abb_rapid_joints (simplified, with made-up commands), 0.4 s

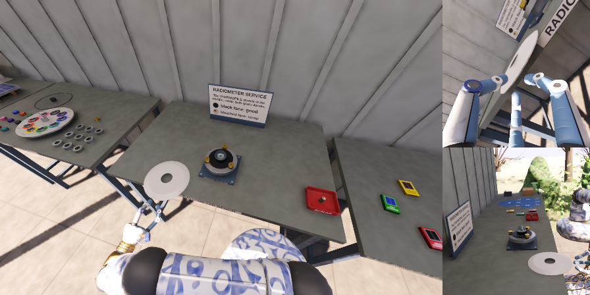R joints -101 79 4 66 -83 101 -35, 185 539 0, 100 0 2, 2 -1 -100, 34, tips 0 -25 147, 21 12 147, -21 13 147. Torso joints 499. Base. Head 17 48. Camera 15 174 672, 64 19 -74, 29 -96 0
MoveAbsJ [-100.9,78.9,4.0,65.8,-82.9,100.7,-35.2], v10, fine, tool0;
g_MoveTo 33.6;
Set_thumb [0.0,-25.0,147.0];
Set_index [21.5,12.4,146.7];
Set_middle [-21.2,12.6,146.8];
Set_torso [499.3];
Set_base [0.0,0.0,0.0];
Set_head [16.6,48.1];

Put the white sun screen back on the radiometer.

MoveAbsJ [-97.4,77.0,2.0,69.4,-84.7,96.7,-34.0], v150, fine, tool0;
g_MoveTo 18.4;
Set_thumb [0.0,-15.4,146.9];
Set_index [14.9,8.2,146.7];
Set_middle [-13.7,8.2,146.9];
Set_head [16.5,48.1];
